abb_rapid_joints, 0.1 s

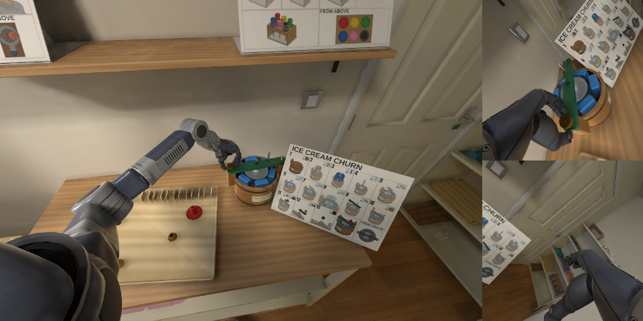R joints 105 84 -58 139 58 -85 43, 356 -401 1280, 26 -33 -91, 89 -29 36, 96, tips 15 -12 123, 21 106 124, 4 106 125, -13 107 122, -28 104 102. L joints 42 63 -68 67 70 -63 -23, 621 215 1050, 0 1 -100, -78 62 1, 33, tips 15 -23 124, 23 -71 126, 6 -71 125, -10 -40 64, -21 -39 60. Torso joints 732. Base. Camera 111 23 1598, 69 20 -69, 28 -96 0
T_ROB_R: MoveAbsJ [105.3,83.8,-58.2,139.0,58.0,-85.1,42.5], vmax, fine, tool0;
T_ROB_R: g_MoveTo 96.0;
T_ROB_R: Set_thumb [14.9,-12.0,123.1];
T_ROB_R: Set_index [21.1,105.6,124.2];
T_ROB_R: Set_middle [3.9,106.3,125.3];
T_ROB_R: Set_ring [-12.5,106.7,121.6];
T_ROB_R: Set_little [-28.1,104.4,102.2];
T_ROB_L: MoveAbsJ [42.2,62.6,-67.8,67.4,69.7,-63.4,-23.4], vmax, fine, tool0;
T_ROB_L: g_MoveTo 32.7;
T_ROB_L: Set_thumb [14.6,-22.8,124.2];
T_ROB_L: Set_index [23.3,-70.5,125.8];
T_ROB_L: Set_middle [6.4,-70.5,125.1];
T_ROB_L: Set_ring [-9.8,-40.2,64.2];
T_ROB_L: Set_little [-21.1,-39.0,59.6];
Set_torso [732.1];
Set_base [0.0,0.0,0.0];

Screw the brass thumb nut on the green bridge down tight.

T_ROB_R: MoveAbsJ [105.2,83.9,-58.1,138.9,58.1,-85.2,42.6], vmax, fine, tool0;
T_ROB_L: MoveAbsJ [40.6,56.1,-63.5,76.5,44.2,-66.8,8.9], vmax, fine, tool0;
T_ROB_L: g_MoveTo 33.0;
T_ROB_L: Set_thumb [14.7,-22.4,124.2];
T_ROB_L: Set_middle [6.4,-70.5,125.2];
T_ROB_L: Set_ring [-10.0,-40.2,66.0];
T_ROB_L: Set_little [-20.7,-39.0,59.6];
Set_torso [731.2];
Set_base [0.0,-0.1,0.0];
